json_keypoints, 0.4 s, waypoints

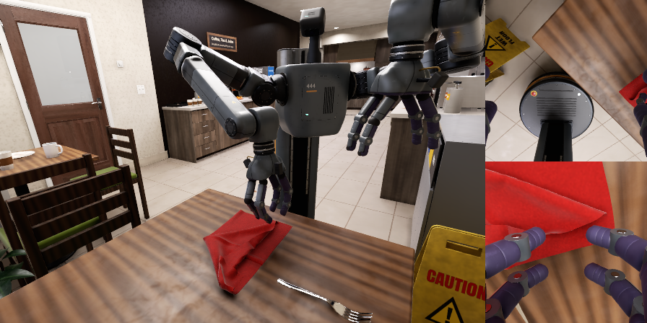R 490 -318 827, 11 6 -99, -51 86 0, 40, tips 22 -30 176, 22 30 176, -22 29 176, -22 -30 176. L 613 -60 1043, 0 0 -100, 0 -100 0, 151, tips 22 88 176, 22 -88 176, -22 -88 176, -22 88 176. Camera 1090 -485 1194, -94 14 -32, 16 99 -4
{"right": {"points": [476.4, -325.5, 946.2, 504.9, -343.9, 827.1, 474.2, -291.9, 827.1], "thumb": [22.0, -29.5, 175.8], "index": [22.1, 30.0, 175.9], "middle": [-22.1, 29.3, 175.8], "ring": [-22.1, -30.0, 176.2]}, "left": {"points": [613.3, -60.4, 1163.2, 613.2, -146.1, 1043.2, 613.3, 25.2, 1043.2], "thumb": [22.1, 87.6, 175.9], "index": [22.1, -87.6, 175.9], "middle": [-22.1, -87.6, 175.9], "ring": [-22.1, 87.7, 175.9]}}

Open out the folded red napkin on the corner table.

{"right": {"points": [473.4, -320.3, 891.2, 501.9, -338.6, 772.2, 471.2, -286.7, 772.1], "index": [22.1, 30.1, 175.9], "middle": [-22.1, 29.8, 175.8]}, "left": {"points": [614.0, -60.3, 1162.7, 614.0, -146.0, 1042.8, 614.0, 25.3, 1042.7]}}
